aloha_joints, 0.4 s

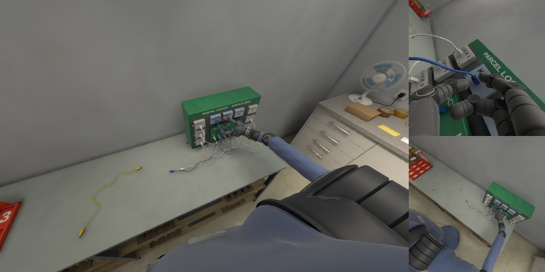R joints -6 49 -3 93 -20 40 76, 757 -439 270, 69 71 15, 32 -48 82, 0, tips 0 -28 170, 15 13 179, -15 -25 119. Torso joints 931. Base. Head -24 47. Camera 128 -42 926, 62 -27 -73, -40 -92 0
[-0.102, 0.852, -0.061, 1.626, -0.348, 0.690, 1.321, 0.00, 0.000, -0.028, 0.170, 0.015, 0.013, 0.179, -0.015, -0.025, 0.119, 0.931, 0.000, 0.000, 0.000, -0.412, 0.819]

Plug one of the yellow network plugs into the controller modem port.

[-0.306, 0.846, 0.133, 1.751, -0.395, 0.679, 1.311, 0.00, 0.000, -0.028, 0.170, 0.015, 0.012, 0.179, -0.015, -0.025, 0.119, 0.931, 0.000, 0.000, 0.000, -0.411, 0.819]
